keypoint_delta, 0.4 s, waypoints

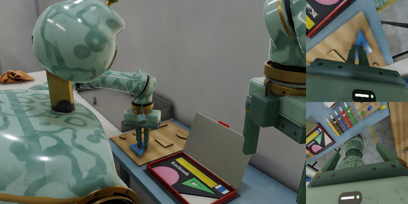R 175 236 336, 0 100 0, 27 0 -96, 110. L -32 473 803, 0 100 1, -98 0 21, 11. Base. Camera 1369, 0 37 93, 100 0 0

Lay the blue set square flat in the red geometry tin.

R501500500497501500500501501 L510480485504500496496500504 B500500500
